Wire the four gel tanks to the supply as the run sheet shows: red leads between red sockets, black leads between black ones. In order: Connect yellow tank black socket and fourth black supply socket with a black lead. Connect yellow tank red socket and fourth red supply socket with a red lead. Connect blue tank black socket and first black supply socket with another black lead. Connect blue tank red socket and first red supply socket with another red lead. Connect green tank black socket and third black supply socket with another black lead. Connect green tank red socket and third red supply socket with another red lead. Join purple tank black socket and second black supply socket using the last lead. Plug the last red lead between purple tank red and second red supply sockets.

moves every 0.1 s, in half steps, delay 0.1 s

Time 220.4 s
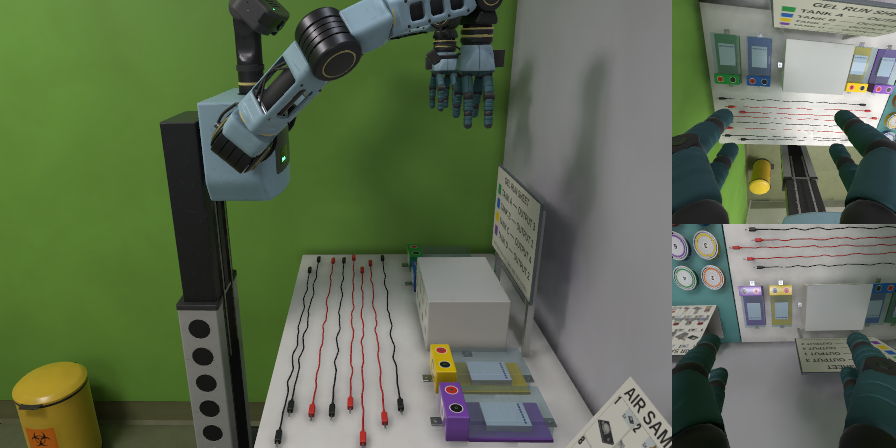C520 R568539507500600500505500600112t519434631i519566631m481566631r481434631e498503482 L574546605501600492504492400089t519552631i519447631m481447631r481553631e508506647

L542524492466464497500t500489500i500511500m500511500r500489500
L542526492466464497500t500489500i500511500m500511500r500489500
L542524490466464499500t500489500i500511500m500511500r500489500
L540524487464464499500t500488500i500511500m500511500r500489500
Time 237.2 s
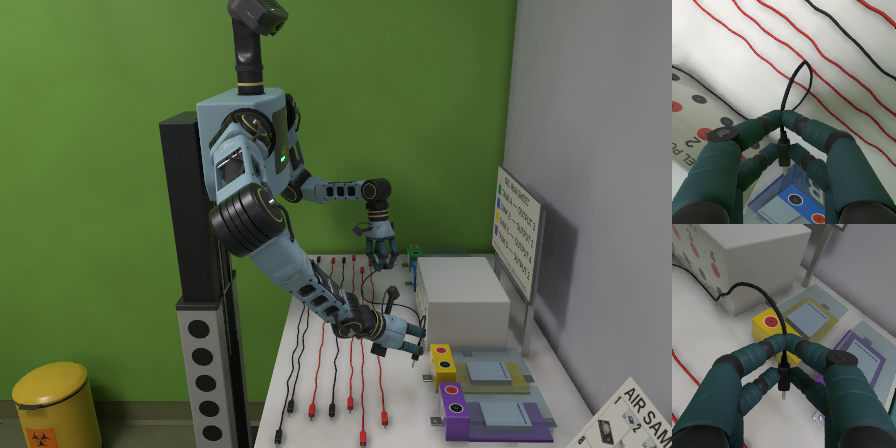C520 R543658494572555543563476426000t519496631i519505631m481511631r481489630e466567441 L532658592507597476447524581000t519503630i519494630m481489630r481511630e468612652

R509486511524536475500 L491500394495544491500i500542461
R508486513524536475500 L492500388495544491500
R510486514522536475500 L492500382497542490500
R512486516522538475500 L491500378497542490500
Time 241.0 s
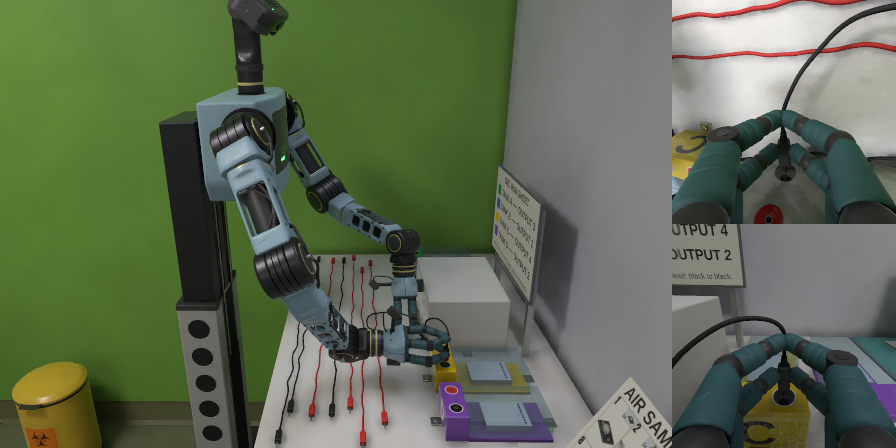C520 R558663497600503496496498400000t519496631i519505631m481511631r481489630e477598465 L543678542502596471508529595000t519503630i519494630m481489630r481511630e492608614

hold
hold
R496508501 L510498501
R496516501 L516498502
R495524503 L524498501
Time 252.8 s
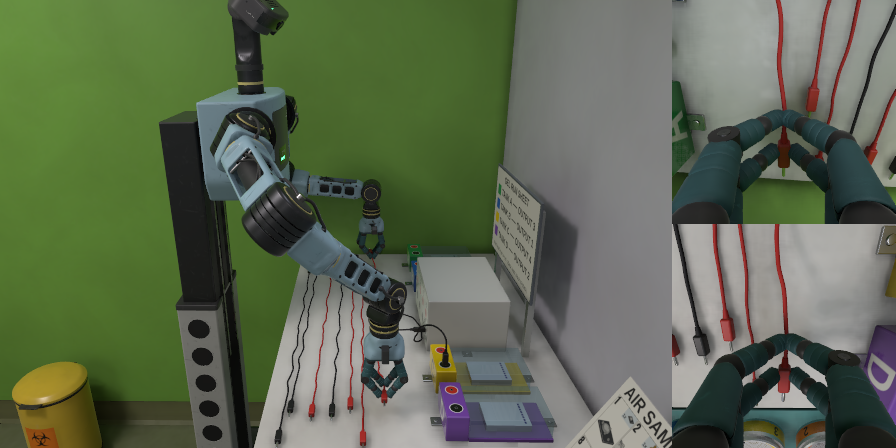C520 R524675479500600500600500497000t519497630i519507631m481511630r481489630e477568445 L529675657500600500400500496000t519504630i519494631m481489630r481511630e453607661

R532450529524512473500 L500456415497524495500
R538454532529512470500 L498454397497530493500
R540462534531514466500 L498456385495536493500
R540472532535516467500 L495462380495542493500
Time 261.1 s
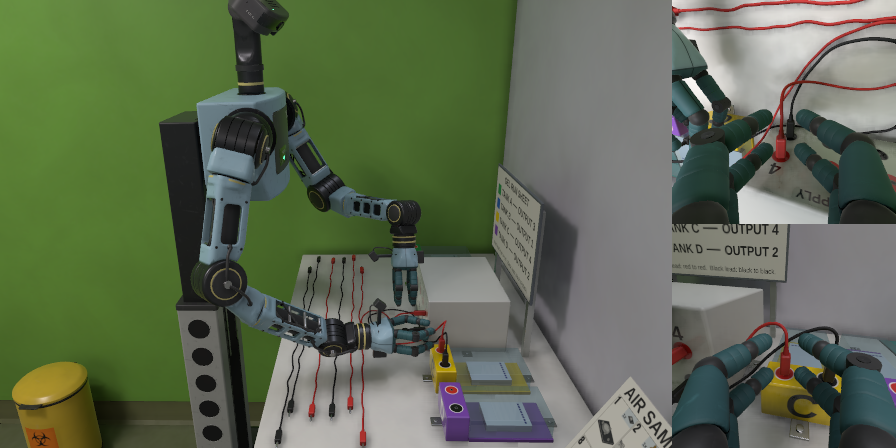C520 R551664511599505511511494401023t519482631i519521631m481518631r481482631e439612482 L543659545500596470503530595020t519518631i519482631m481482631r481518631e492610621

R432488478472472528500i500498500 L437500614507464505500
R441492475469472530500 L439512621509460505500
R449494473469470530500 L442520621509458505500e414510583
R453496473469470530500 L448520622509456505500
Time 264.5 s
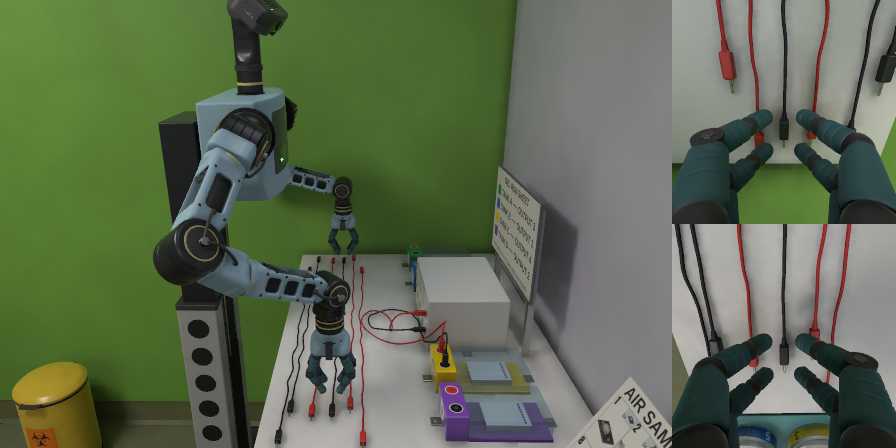C520 R496675483500600500600500495020t519482631i519518631m481518631r481482631e439583448 L505675667500600500400500505020t519518631i519482631m481482631r481518631e433595669

hold
L500500498
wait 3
R498514500 L498514500
R498528500 L498528500
R498542500 L498542500500502498500
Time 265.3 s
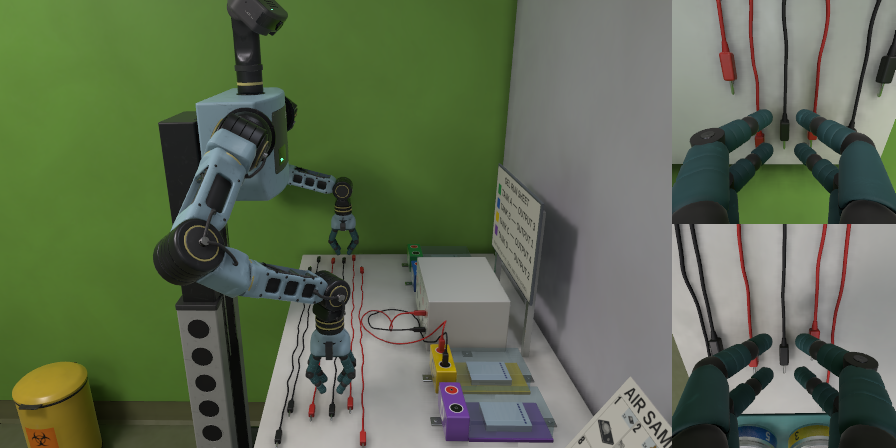C520 R496676483500600500600500495020t519482631i519518631m481518631r481482631e439583448 L505676667500600500400500505020t519518631i519482631m481482631r481518631e433595669

R500548500502500500500 L498548500
R498546500 L498546500
R500538500 L498540500
R498528500500500500500 L498530500
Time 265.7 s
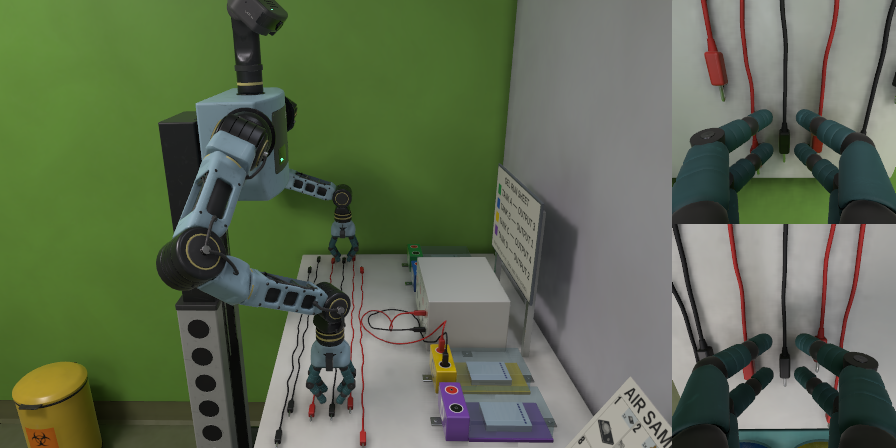C520 R496683483500600500600500495020t519482631i519518631m481518631r481482631e439588451 L505683667500600500400500506020t519518631i519482631m481482631r481518631e435597667

R498520500 L498522500500500500500
R500512500
hold
hold
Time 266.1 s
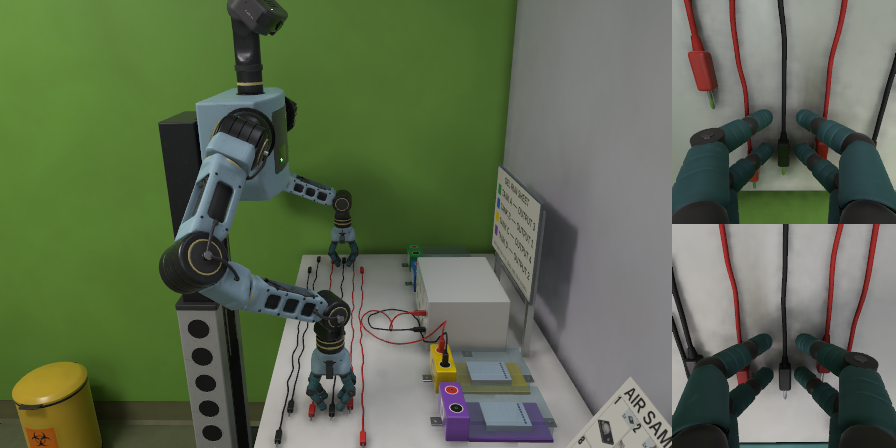C520 R496686483500600500600500495020t519482631i519518631m481518631r481482631e439590453 L505687667500600500400500506020t519518631i519482631m481482631r481518631e436599666

Rt500505500i500496500m500495500r500504500 Lt500495500i500505500m500505500r500495500
hold
Rt500505500i500496500m500495500r500504500 L502504500t500495500m500505500r500495500
Rt500505500i500496500m500495500r500504500 Lt500495500i500505500m500505500r500495500
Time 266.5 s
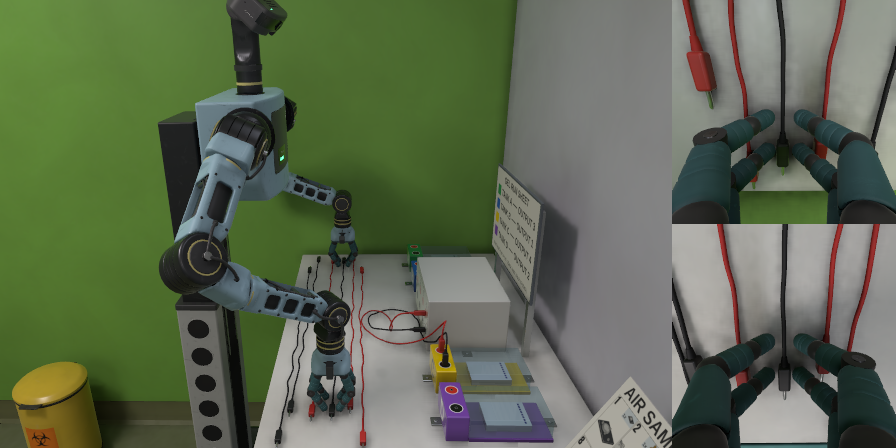C520 R496687483500600500600500495014t519485631i519516631m481515631r481484631e439590453 L505687667500600500400500506014t519515631i519485631m481485631r481515631e436599666

Rt500505500i500496500m500495500r500504500 Lt500495500i500505500m500505500r500495500
Rt500505500i500496500m500499500r500499500 Lt500495500i500505500m500501500r500499500
Rt500505500i500496500r500499500 Lt500495500i500505500
Rt500505500i500496500 Lt500495500i500505500m500500499
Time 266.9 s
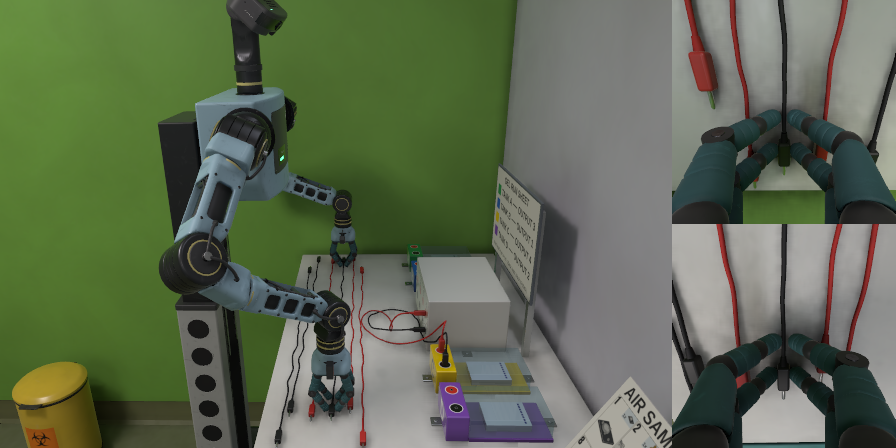C520 R496686483500600500600500495005t519491631i519512631m481513632r481486631e439590453 L505686667500600500400500506004t519510631i519490631m481487632r481514632e436599666

Rt500505500i500495500 Lt500495500i500505500
Rt500506500i500495500 Lt500494500i500506500
Ri500494500 Lt500493499i500507499
Rt500509496i500488495m500489496r500511497 Lt500491495i500512494m500510496r500488495
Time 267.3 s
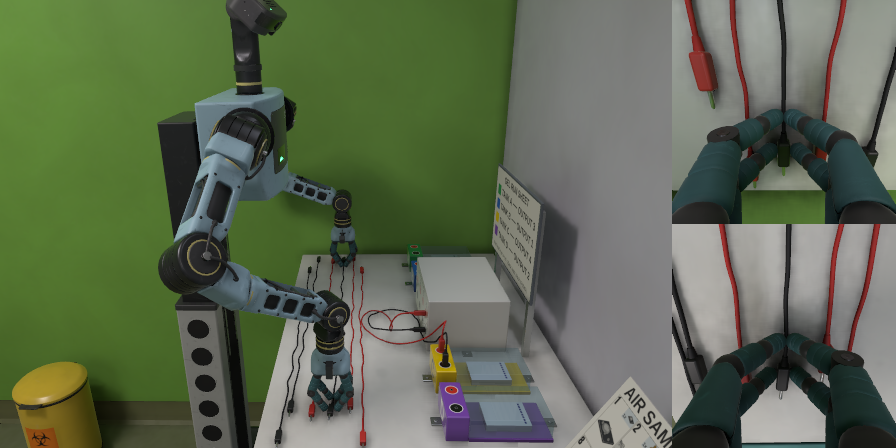C520 R496686483500600500600500495000t519495632i519510632m481513631r481485631e439590453 L505686667500600500400500506000t519507632i519492632m481486631r481514632e436599666

Rt500522486i500469480m500470483r500530484 Lt500478487i500531480m500530484r500469483
Rt500532476i500456463m500457467r500543468 Lt500468476i500544462m500543468r500457467
Rt500535473i500453457m500455461r500545463 Lt500465473i500546456m500545462r500455461
R500494500 L500496500i500546457m500544463
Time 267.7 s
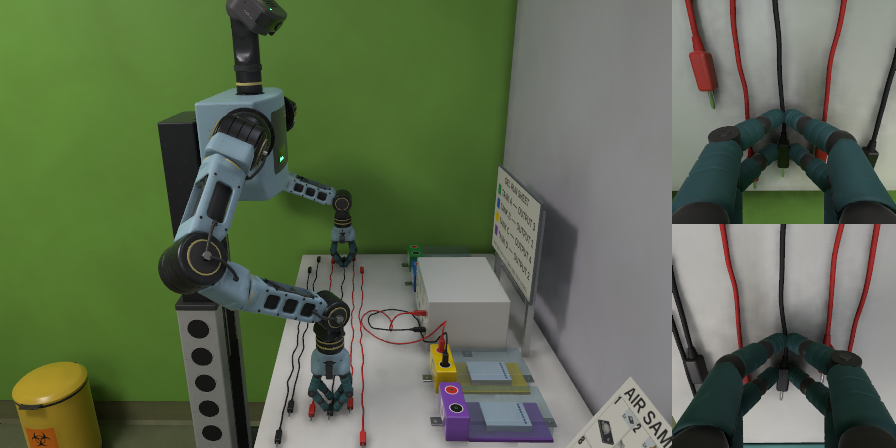C520 R496686483500600501600500495000t519496632i519509632m481511631r481488631e439590453 L505686667500600500400500506000t519506632i519493632m481489630r481511631e436599666

R500482502t500532475 L498484498t500467475i500544458
R499466506 L499466496
R499452510 L499452492
R498444512 L498444488
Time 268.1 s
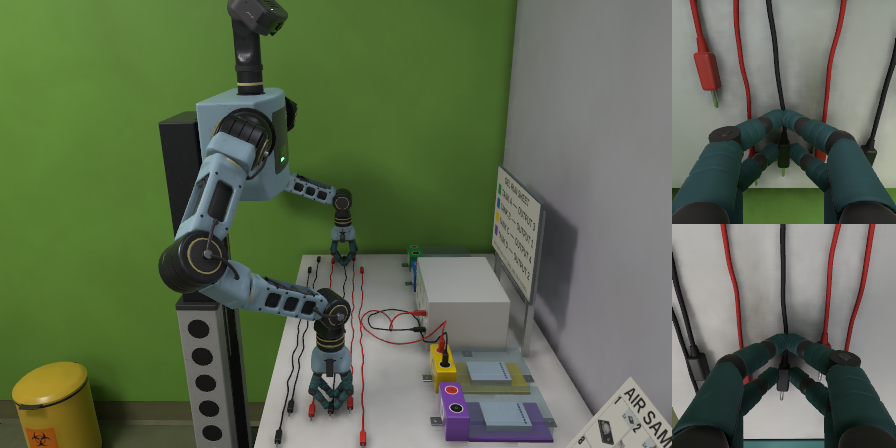C520 R496684483500600500600500495000t519498631i519507631m481511631r481489631e439589452 L505685666500600500400500506000t519504630i519494631m481489630r481511631e435598667

R498446512 L498446486
R501460510 L497460490
hold
hold
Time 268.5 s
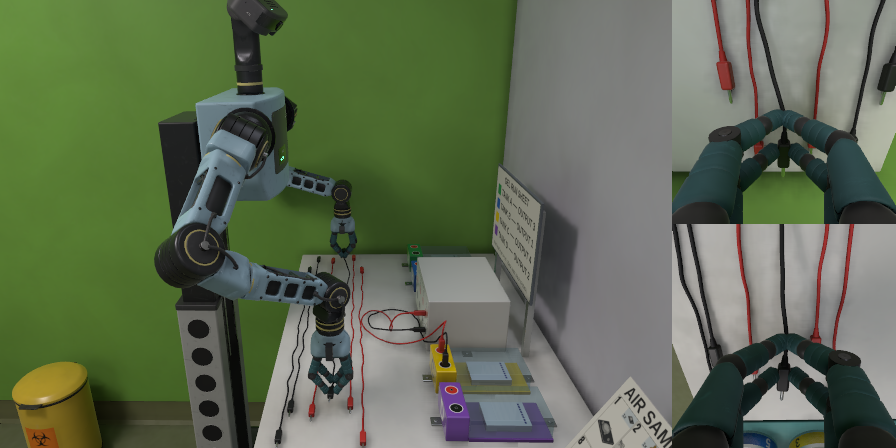C520 R496676485500600500600500495000t519498631i519507631m481511631r481489631e439585449 L505676664501600500400501506000t518504630i519494631m481489630r481511631e433595668

hold
hold
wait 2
R506488517500494498500 L504492499497494495500
R513474536500488498500 L511482495493488489500
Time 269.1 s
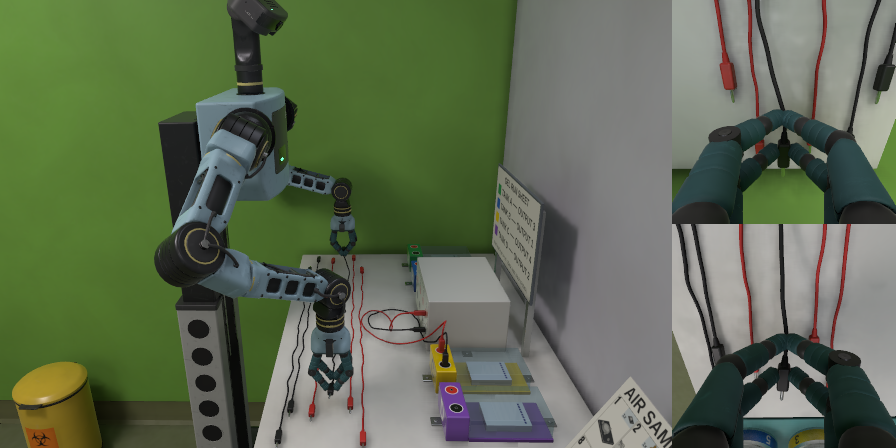C520 R496675486500600500600500495000t519498631i519507631m481511631r481489631e439584449 L505675664500600500400500506000t518504630i519494631m481489630r481511631e433595668

R522460562503480496500 L515472494488480482500
R527450581503476496500 L519466493483476475500
R533448598505468495500 L521462493480472471500
R535448608505464495500 L523460491478470467500
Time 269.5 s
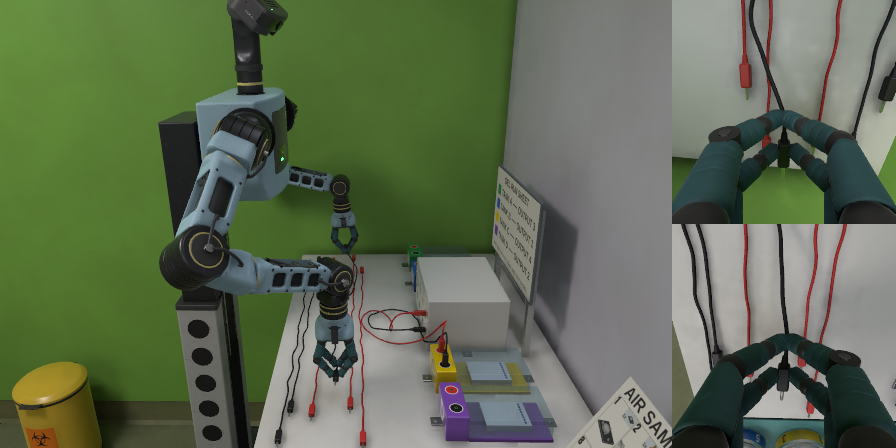C520 R499670493501600501600499504000t519498631i519507631m481511631r481489631e441587450 L507672663508600495400508497000t518504630i519494631m481489630r481511631e429595666

R537454612505458493500 L526460489478470467500
R535460612505456493500 L526462488477470464500
R531468607505454493500 L526468488477470464500
R530474603507454493500 L526472488475470464500
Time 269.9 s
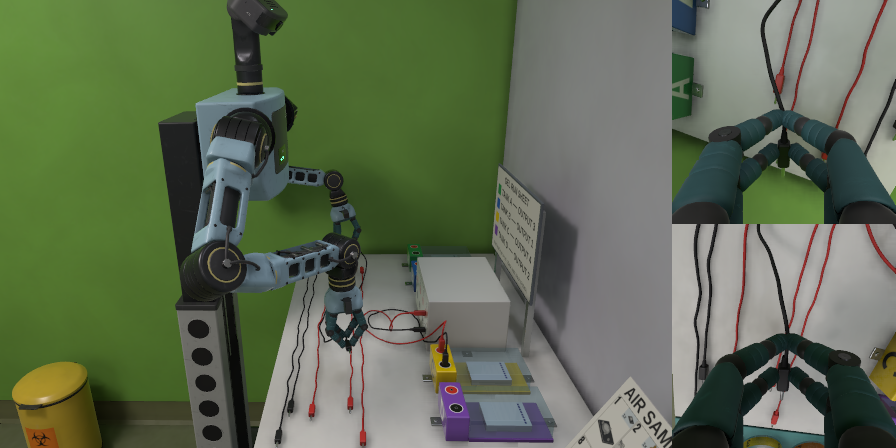C520 R505662511504600504597495525000t519498631i519507631m481511631r481489631e447597457 L512665661527595486405524479000t518504630i519494631m481489630r481511631e423595661

R527480597507454491500 L526476486475470464500
R527484593507454491500 L526478486473472464500
R524488588507454491500 L527480484473474464500
R524490584507454493500 L524482485473474464500
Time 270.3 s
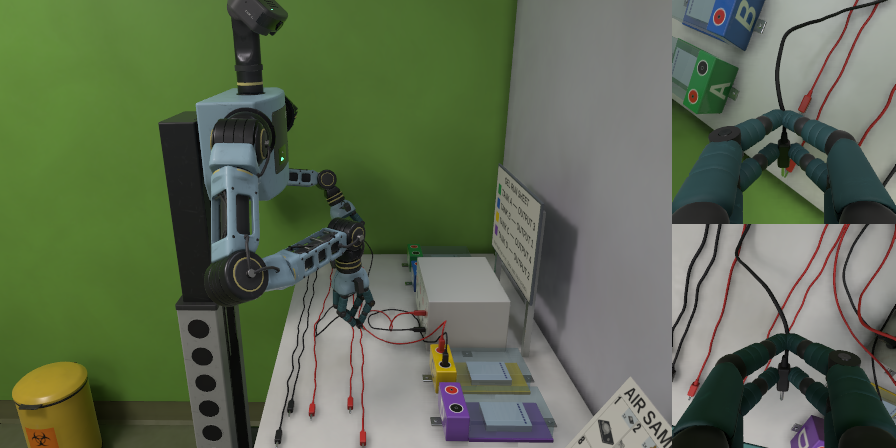C520 R510659527507599508587490548000t519498631i519507631m481511631r481489631e455604465 L517661659548585479416537460000t518504630i519494631m481489630r481511631e418597653

R525494582507454493500 L524482485471474466500
R525496580507454493500 L524484487469476465500
R525498580507454491500 L524484487467476465500
R525498580505454491500 L524484487467478465500
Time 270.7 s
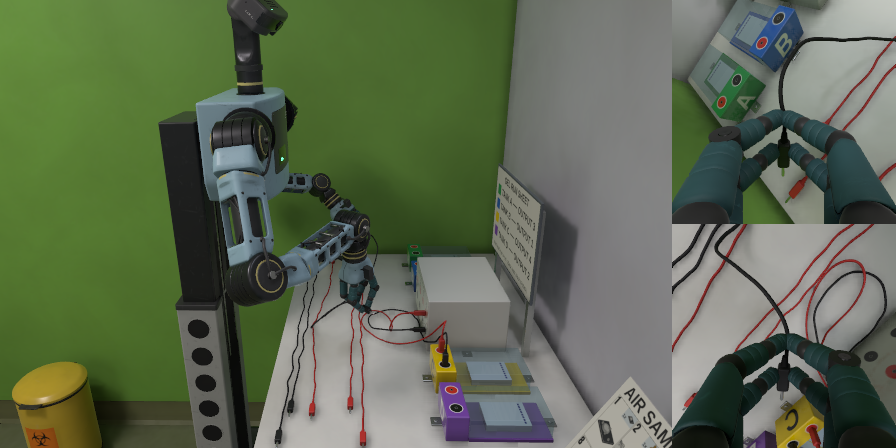C520 R513658539508599513574486566000t519498631i519507631m481511631r481489631e463608472 L521658657564573475429543444000t518504630i519494631m481489630r481511631e416598645

R527498583505454491500 L524484487466478467500
R528498585505454491500 L524484485464478469500
R530498589507454493500 L526484486462480470500
R532500591507454493500 L527484484462480470500
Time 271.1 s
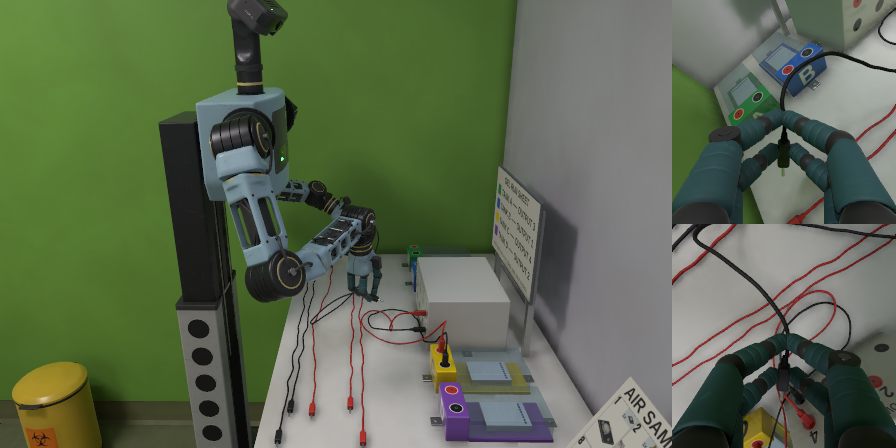C520 R518658552509598518554481582000t519498631i519507631m481511631r481489631e471610480 L525655655579554472445542428000t518504630i519494631m481489630r481511631e417601638

R535500598507454493500 L529484484460480472500
R538502604507454491500 L531484482459480474500
R543510609507456491500 L535486483459480474500
R549524608507458493500 L539488481459480476500
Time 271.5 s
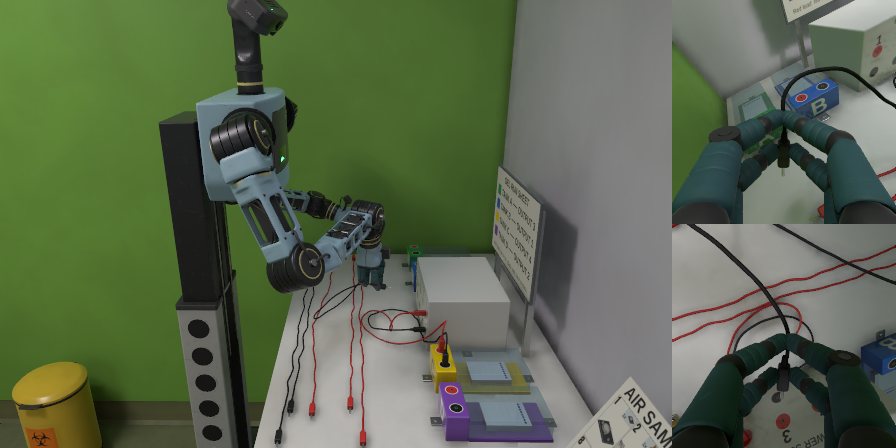C520 R524658569507597523528476593000t519498631i519507631m481511631r481489631e480610491 L531652652590533472461531413000t518504630i519494631m481489630r481511631e421606630

R555548595505460493500 L547494480457482476500
R558570575505464493500 L555502482457482478500
R554582548505472493500 L561512484460482480500
R547582527505482495500 L558520488466484485500
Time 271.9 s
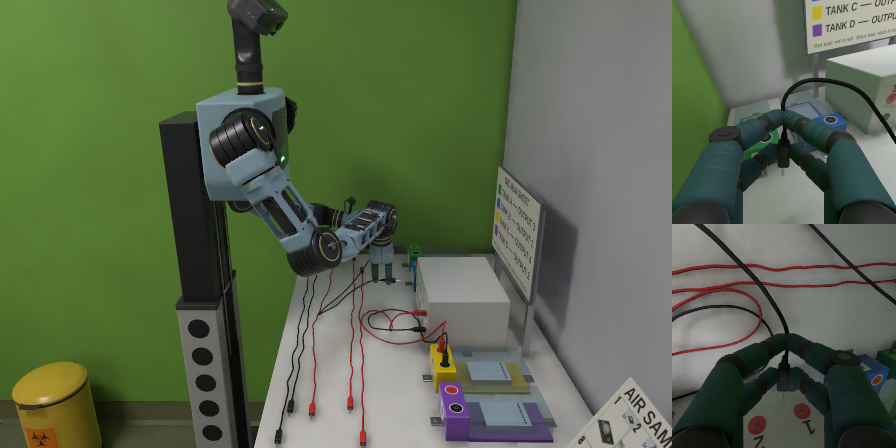C520 R533665585504596527505473596000t519498631i519507631m481511631r481489631e489608506 L538650650596514476474513404000t518504630i519494631m481489630r481511631e428611623

R537568511503490496500 L552522491475488490500
R524552503 L543522494485492494500
R512532498 L527514496
R505516497 L512508498t501469477
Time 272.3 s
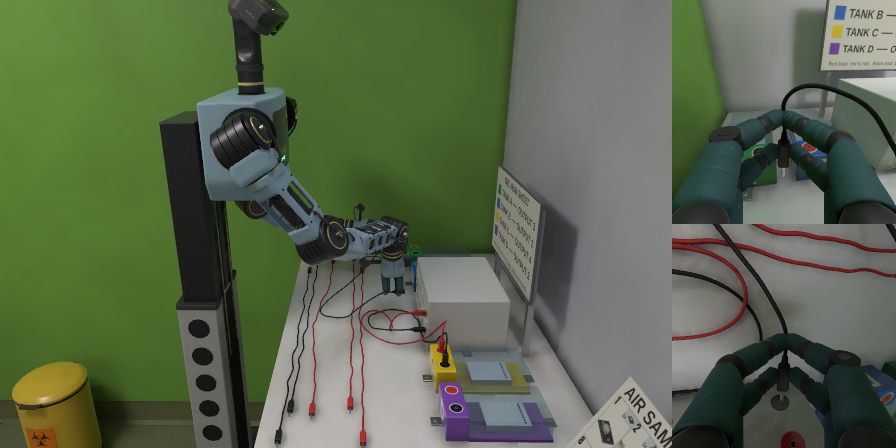C520 R539675589503596529496471596000t519498631i519507631m481511631r481489631e492605514 L547653648598505481481500402000t518504630i519494631m481489630r481511631e438615620

hold
hold
R498500498i500456459
hold
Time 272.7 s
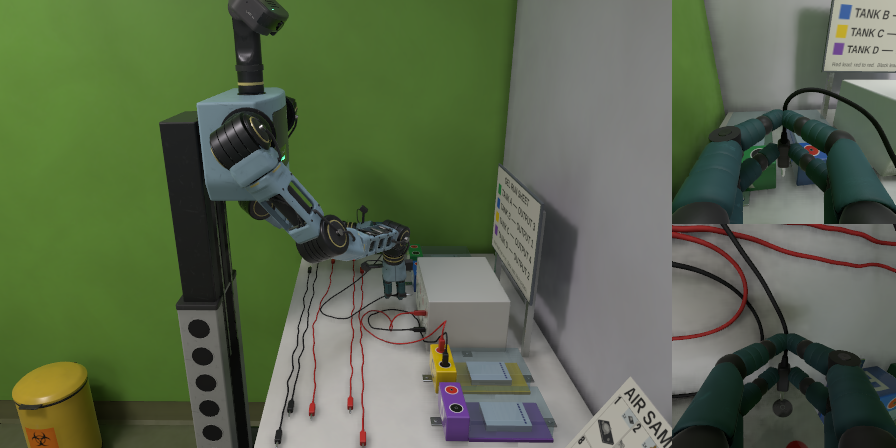C520 R540678589504596529496471596000t519498631i519507631m481511631r481489631e492605515 L549655648598503482482498402000t518503630i519494631m481489630r481511631e440615620

hold
hold
hold
R498498498
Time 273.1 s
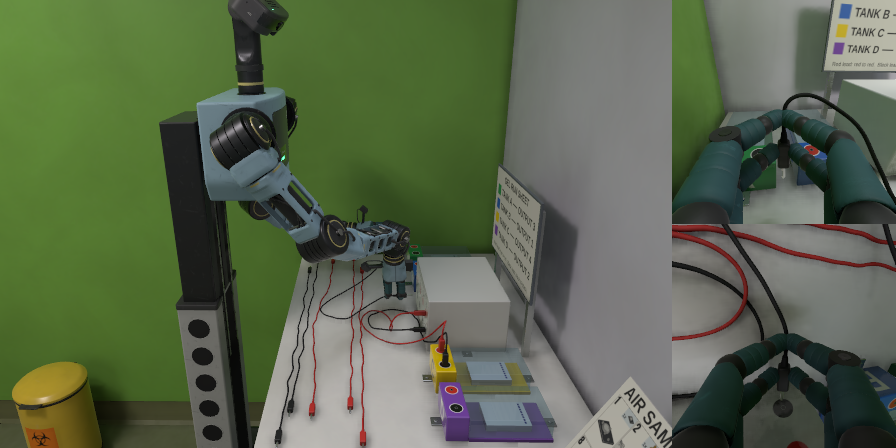C520 R540678589504596529496471596000t519498631i519507631m481511631r481489631e492605515 L549655648598503482482498402000t519503630i519494631m481489630r481511631e440615620

hold
hold
R506498501
R512500504
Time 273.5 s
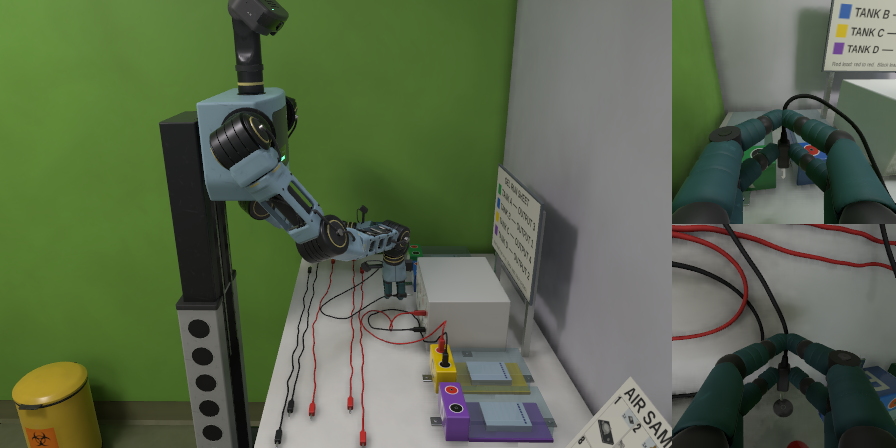C520 R540678589504596529496471596000t519498631i519507631m481511631r481489631e492605515 L549655648598503482482498402000t519503630i519494631m481489630r481511631e440615620

R516500502
R516500500 L498498498
R514498498
R514498498
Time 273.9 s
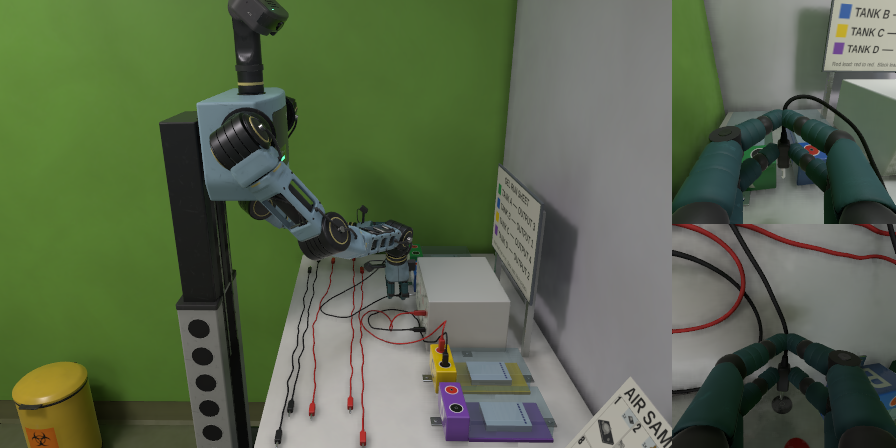C520 R543679589504596529496471596000t519498631i519507631m481511631r481489631e493604517 L549655648598503482482498402000t519503630i519494631m481489630r481511631e440615620

R512496498
R510496497
hold
R504498499
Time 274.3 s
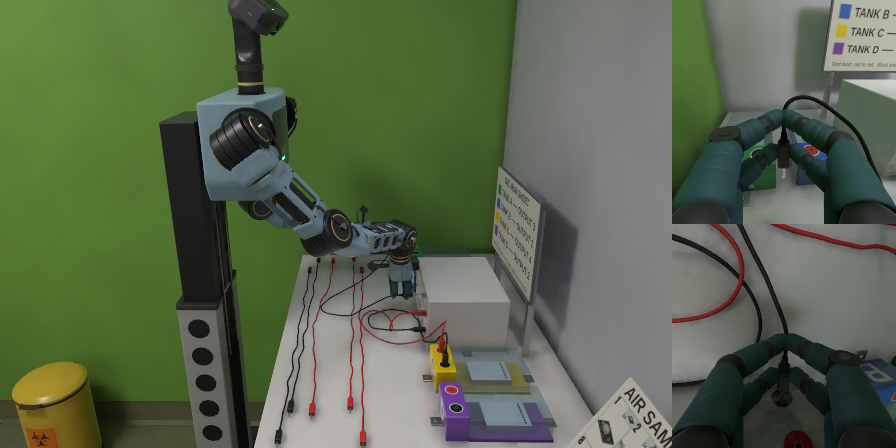C520 R545678589504596529496471596000t519498631i519507631m481511631r481489631e494603518 L549655648598503482482498402000t519503630i519494631m481489630r481511631e440615620

hold
L498498498
hold
hold
R508496497
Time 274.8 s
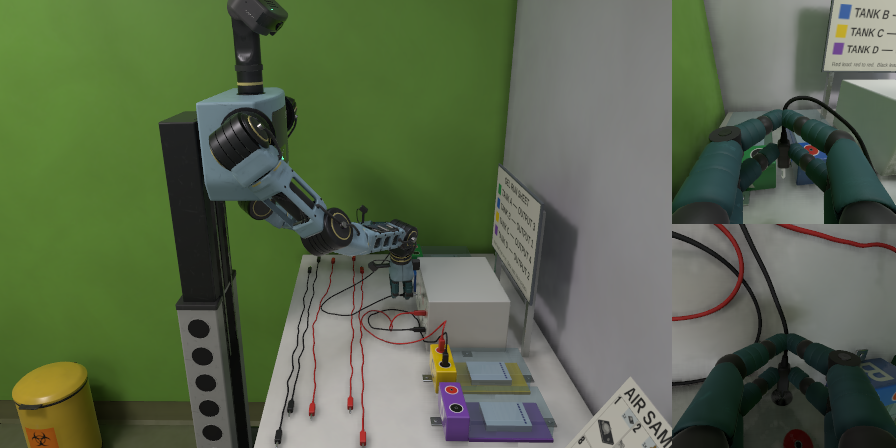C520 R545678589504596529496471596000t519498631i519507631m481511631r481489631e495602519 L549655648598503482482498402000t519503630i519494631m481489630r481511631e440615620

R517496496
R525496495
R529496496
R529496496
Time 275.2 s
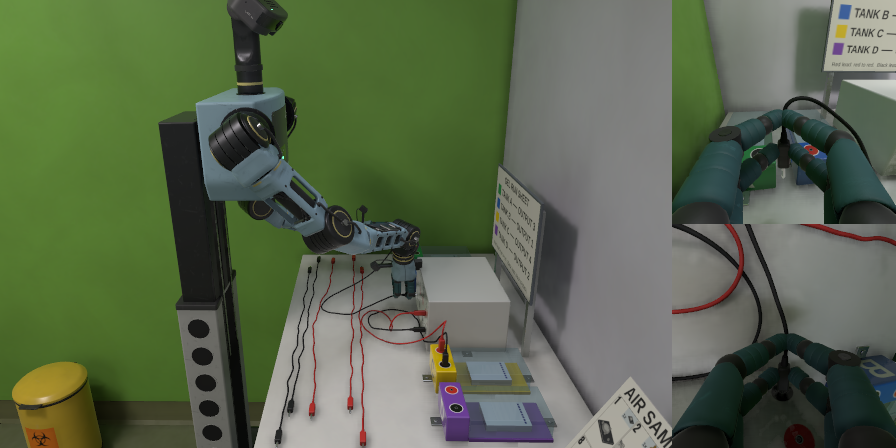C520 R547678589503596529496471596000t519498631i519507631m481511631r481489631e495601520 L549654648598503482482498402000t519503630i519494631m481489630r481511631e440615620

R531498496
R529498496
hold
hold
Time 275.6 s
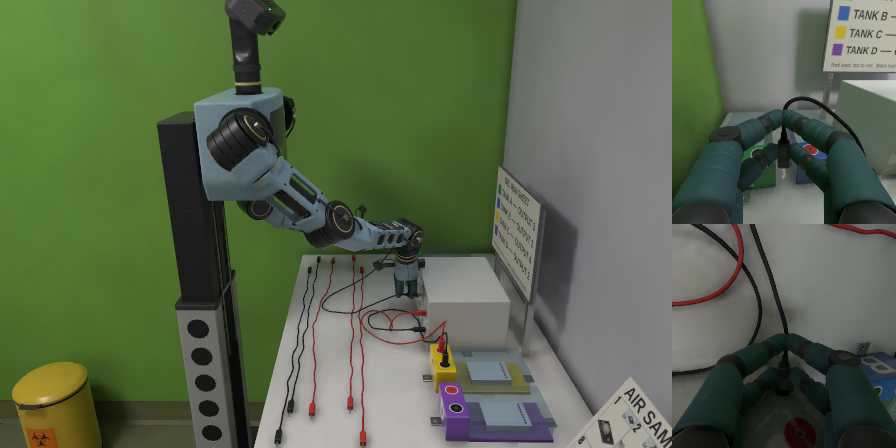C520 R548678589503596529496471596000t519498631i519507631m481511631r481489631e497600522 L548654648598503482482498402000t519503630i519494631m481489630r481511631e440615620

hold
L506502499
hold
R519498497
R507498497
R494498497
R492498497
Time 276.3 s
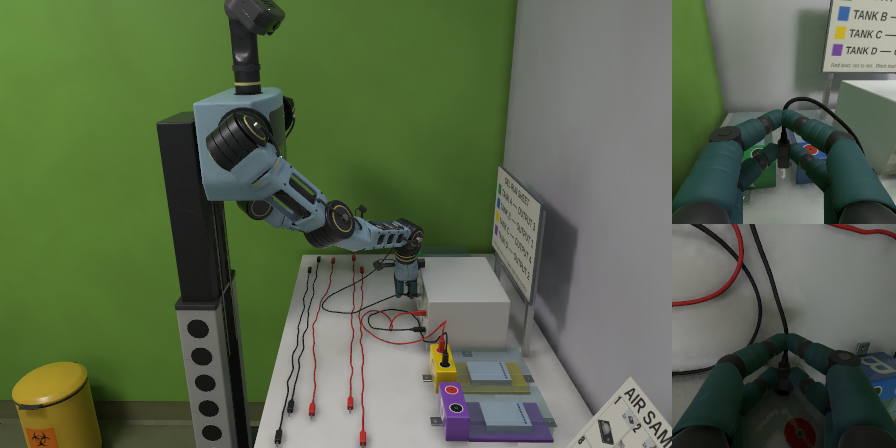C520 R548678589503596529496471596000t519498631i519507631m481511631r481489631e497600522 L548654648598503482482498402000t519503630i519494631m481489630r481511631e440615620

hold
hold
hold
R496498497
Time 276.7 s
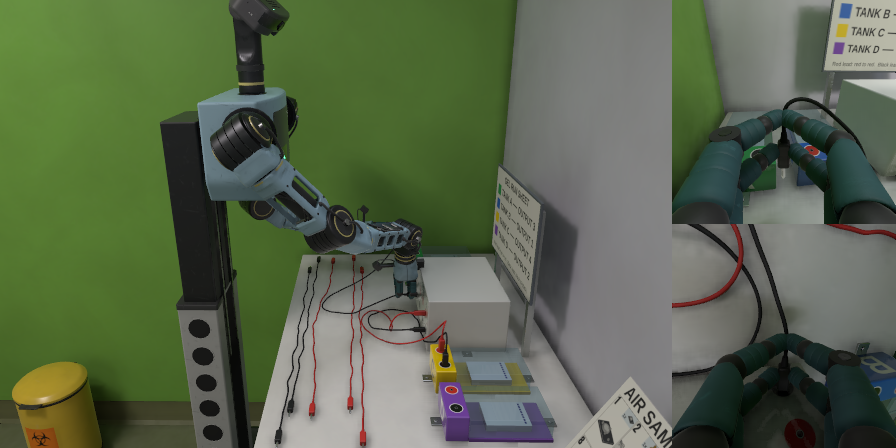C520 R548678589504596529496471596000t519498631i519507631m481511631r481489631e496601520 L550655648598504482482498402000t519503630i519494631m481489630r481511631e440615620

hold
Rt500531476m500456462r500543464 L499498494
Rt500522484i500465473m500464474r500535475 L507498481
Rt500502496i500489492m500486493r500514493 L516500462
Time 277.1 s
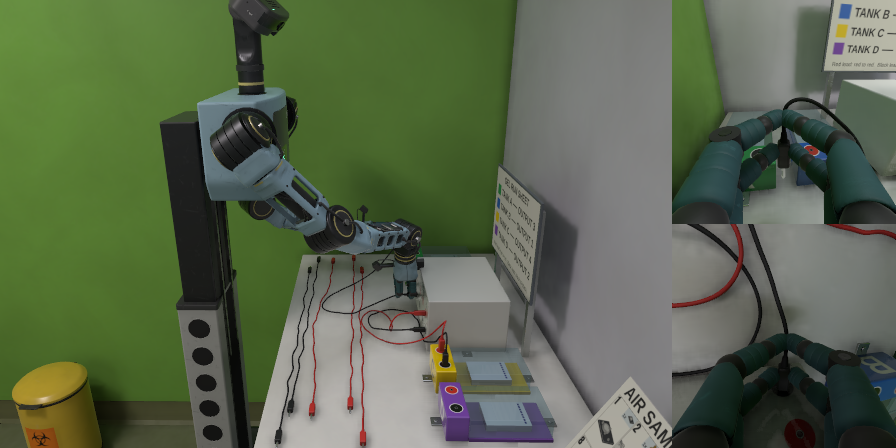C520 R548678589504596529496471596000t519498631i519507631m481511631r481489631e496601520 L550655648598504482482498402000t519503630i519494631m481489630r481511631e440615620

Rt500486500i500509499m500505500r500496500 L527500439
Rt500485501i500512500m500508500r500493500 L536502420e514500472
Rt500486501i500514501m500508500r500493500 L543504409e516500476
Rt500494500i500508501m500505500r500496500 L546506402e514500486
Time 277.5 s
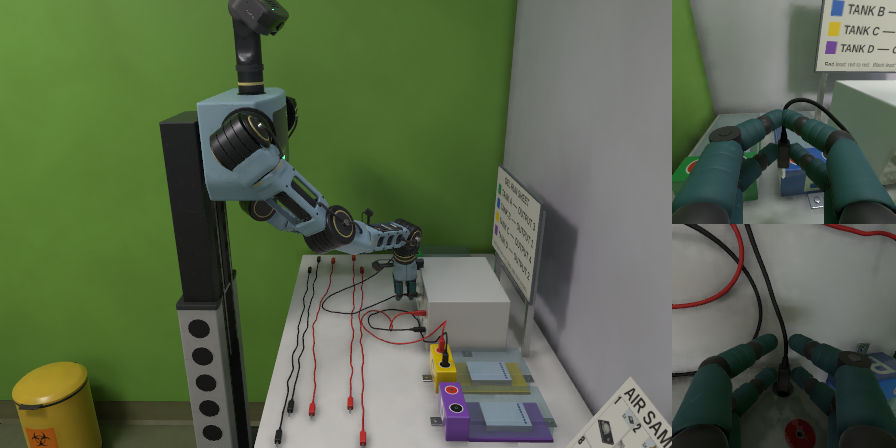C520 R548678589504596529496471596014t519484631i519514630m481516631r481484631e496601520 L554655639598503482482498402000t519503630i519494631m481489630r481511631e441615616

Rt500499500i500502501m500501500 L543508407e513502496
L538508417e512504502
Rr500501500 L527508435500502500500e512504504
Ri500499500 L519508452e512504502
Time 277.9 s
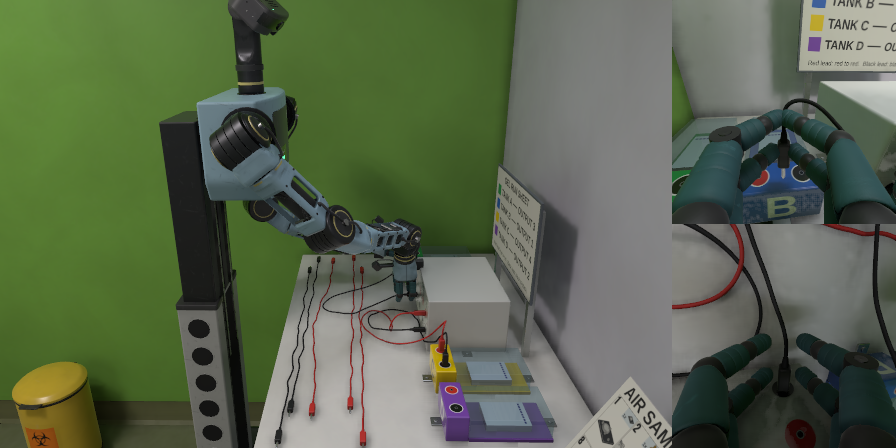C520 R548678589504596529496471596021t519481631i519519631m481519631r481481631e496601520 L561656625598503483483498402000t519503630i519494631m481489630r481511631e444615614

L510506471e510502501
Le506502503
hold
hold
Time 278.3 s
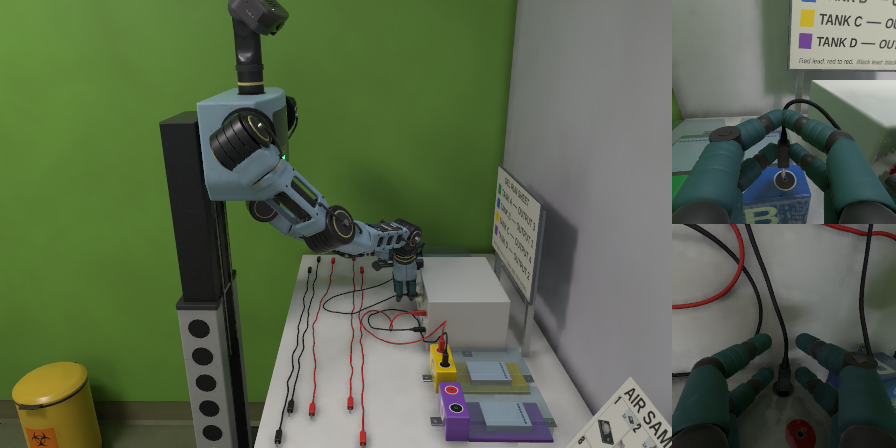C520 R548678589504596529496471596021t519481631i519518631m481519631r481482631e496601520 L563657620598503482482498402000t519503630i519494631m481489630r481511631e445616614

hold
L503498496
L507500493
L507508493
L505516495
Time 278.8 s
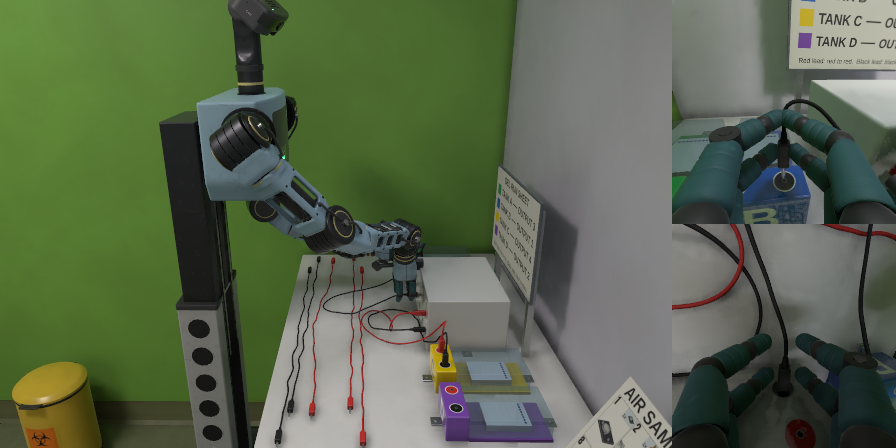C520 R548678589504596529496471596021t519481631i519518631m481519631r481482631e496601520 L564657620598503482482498402000t519503630i519494631m481489630r481511631e446616614

L500518498
L498516500
L496514499
L494512499
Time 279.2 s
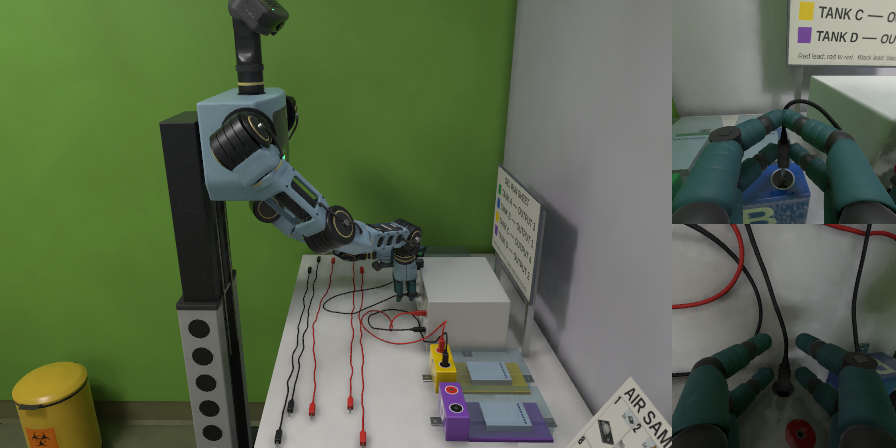C520 R548678589504596529496471596021t519481631i519518631m481519631r481482631e496601520 L564660619598503482482498402000t519503630i519494631m481489630r481511631e448616614

hold
hold
hold
hold
